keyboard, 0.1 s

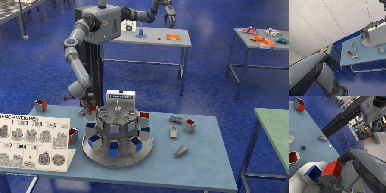R -283 892 1338, 30 95 -2, 5 1 100, 47, tips 17 14 123, 26 77 125, 6 77 125, -13 42 57. L 210 552 2052, 1 100 1, -45 0 90, 69, tips 17 -4 124, 27 -89 125, 6 -89 125, -13 -40 67. Base. Camera 1865, 2 51 86, 100 -5 0

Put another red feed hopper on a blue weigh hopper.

R> f5 x15
